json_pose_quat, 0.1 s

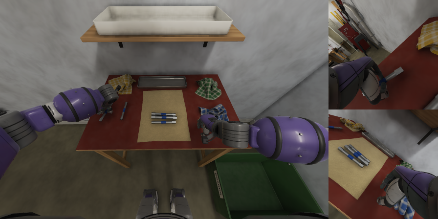R 333 -185 63, 0 0 -100, 99 10 0, 24, tips 15 27 125, 21 66 125, 4 66 125, -13 66 121. L 468 346 20, 0 0 -100, -20 -98 0, 4, tips 18 -33 106, 18 -59 107, 6 -45 64, -10 -42 57. Base. Head 0 54. Camera 98 0 567, 58 0 -81, 0 -100 0
{"right": {"position": [0.333, -0.185, 0.063], "rotation": [0.000, -0.670, -0.742, -0.003], "gripper": 0.024, "thumb": [0.015, 0.027, 0.125], "index": [0.021, 0.066, 0.125], "middle": [0.004, 0.066, 0.125], "ring": [-0.013, 0.066, 0.121]}, "left": {"position": [0.468, 0.346, 0.020], "rotation": [0.001, -0.995, 0.101, -0.001], "gripper": 0.004, "thumb": [0.018, -0.033, 0.106], "index": [0.018, -0.059, 0.107], "middle": [0.006, -0.045, 0.064], "ring": [-0.010, -0.042, 0.057]}, "base": [0.000, 0.000, 0.000], "head": [-0.001, 0.949]}

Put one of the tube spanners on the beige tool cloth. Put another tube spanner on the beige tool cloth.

{"right": {"thumb": [0.014, 0.027, 0.125], "middle": [0.004, 0.067, 0.126]}, "left": {"position": [0.462, 0.320, 0.021], "rotation": [0.001, -0.988, 0.157, -0.001], "gripper": 0.000, "thumb": [0.018, -0.035, 0.105], "index": [0.019, -0.056, 0.107], "ring": [-0.010, -0.041, 0.058]}, "head": [-0.002, 0.947]}
